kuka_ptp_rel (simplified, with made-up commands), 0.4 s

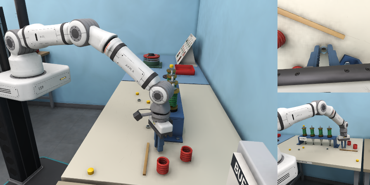R joints 7 75 49 0 55 -48, 776 -94 19, 0 0 -100, -65 76 0, 18. Torso joints 591. Base. Camera 928 -724 507, -32 87 -38, 94 35 1

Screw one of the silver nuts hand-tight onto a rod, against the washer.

PTP_REL {A1 -1.68, A2 -5.65, A3 1.09, A4 0.20, A5 4.61, A6 -23.79}
GRIP(0.2)
